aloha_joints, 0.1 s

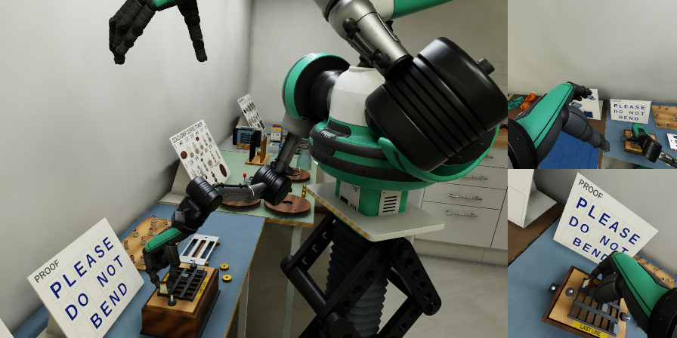R joints 15 12 -38 105 -7 -92 72, 439 -58 102, -5 20 -98, 85 -51 -14, 3, tips 15 34 124, 16 59 126, 7 45 62, -10 43 56, -22 42 51. L joints 103 43 -56 105 83 -95 68, 453 84 596, 0 -35 -94, -100 0 0, 96, tips 15 12 123, 21 -106 124, 4 -106 125, -13 -107 122, -28 -104 102. Torso joints 347. Base. Camera 524 677 611, -34 -89 -31, -94 34 6
[1.789, 0.747, -0.974, 1.836, 1.445, -1.657, 1.187, 1.00, 0.015, 0.012, 0.123, 0.021, -0.106, 0.124, 0.004, -0.106, 0.125, -0.013, -0.107, 0.122, -0.028, -0.104, 0.102, 0.263, 0.211, -0.667, 1.841, -0.122, -1.599, 1.259, 0.03, 0.015, 0.034, 0.124, 0.016, 0.059, 0.126, 0.007, 0.045, 0.062, -0.010, 0.043, 0.056, -0.022, 0.042, 0.051, 0.347, 0.000, 0.000, 0.000]

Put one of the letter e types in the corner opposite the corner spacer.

[1.789, 0.747, -0.974, 1.837, 1.446, -1.657, 1.188, 1.00, 0.015, 0.012, 0.123, 0.021, -0.106, 0.124, 0.004, -0.106, 0.125, -0.013, -0.107, 0.122, -0.028, -0.104, 0.102, 0.320, 0.221, -0.767, 1.803, -0.174, -1.649, 1.308, 0.00, 0.016, 0.046, 0.120, 0.018, 0.046, 0.122, 0.007, 0.045, 0.062, -0.010, 0.043, 0.056, -0.021, 0.042, 0.050, 0.348, 0.000, 0.000, 0.000]
